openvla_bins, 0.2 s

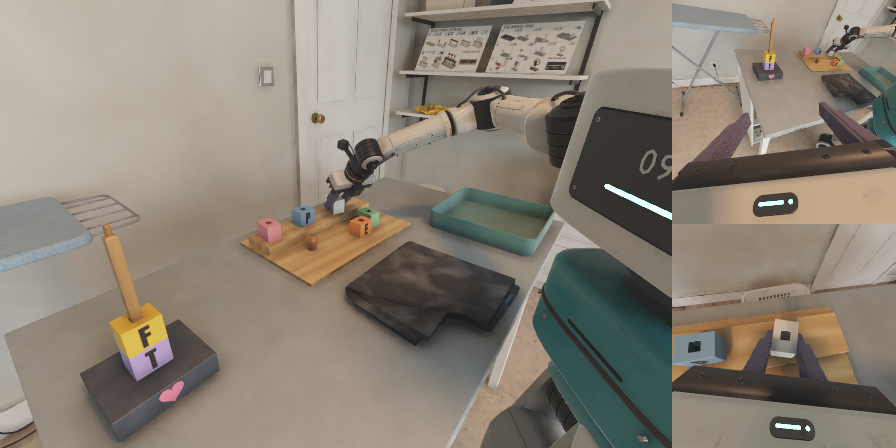R -4 -63 1036, -33 44 83, 86 -21 46, 40. L -21 211 28, -28 8 96, 82 -50 29, 128. Base. Camera 1254, 2 -90 -44

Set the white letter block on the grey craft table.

128 115 121 128 128 128 50 128 128 128 128 128 128 255 128 128 128
